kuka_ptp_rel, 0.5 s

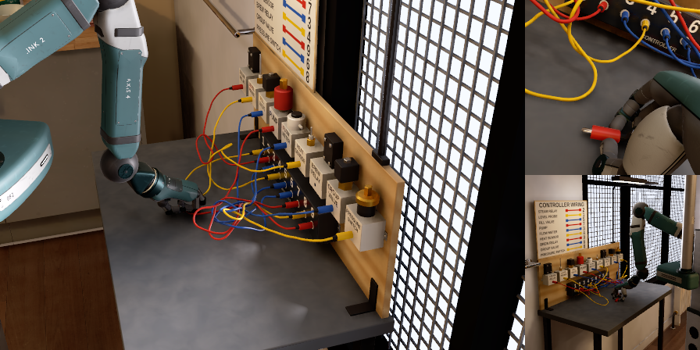R joints -40 53 135 -52 30, 367 293 -4, -6 34 -94, 96 28 4, 2, tips 17 35 106, 18 60 108, 7 44 68. Torso joints 732. Base. Camera 722 -908 808, -12 86 -50, 99 14 0

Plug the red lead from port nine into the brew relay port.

PTP_REL {A1 0.21, A2 6.45, A3 0.52, A4 -14.31, A5 16.98}
GRIP(0.7)
SET_thumb({thumb_x -0.2, thumb_y 1.2, thumb_z 0.7})
SET_index({index_x -0.4, index_y -0.1, index_z 1.0})
SET_middle({middle_x 0.0, middle_y -0.1, middle_z 2.5})
